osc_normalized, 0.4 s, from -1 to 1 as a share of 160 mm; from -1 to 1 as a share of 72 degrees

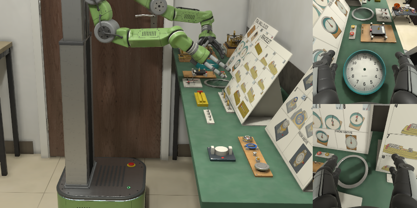R 556 -203 94, 80 18 -58, 21 -98 -1, 126, tips 18 -74 147, 18 73 147, -18 72 147, -18 -73 147. L 548 178 67, 0 -74 -67, -100 -1 0, 126, tips 18 79 144, 18 -79 144, -18 -79 144, -18 79 143. Base. Camera 268 -2130 587, 0 94 -33, 100 0 2

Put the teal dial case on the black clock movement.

[0.000, 0.000, 0.000, 0.000, 0.000, 0.000, -1.00, 0.000, 0.010, 0.001, 0.000, 0.000, 0.000, 0.000, 0.006, 0.000, 0.000, 0.000, 0.000, -0.002, 0.002, -0.062, 0.000, 0.000, 0.000, -1.00, 0.000, 0.000, 0.000, 0.000, 0.000, 0.000, 0.000, 0.000, 0.000, 0.000, 0.000, 0.000, 0.000, 0.000, 0.000]
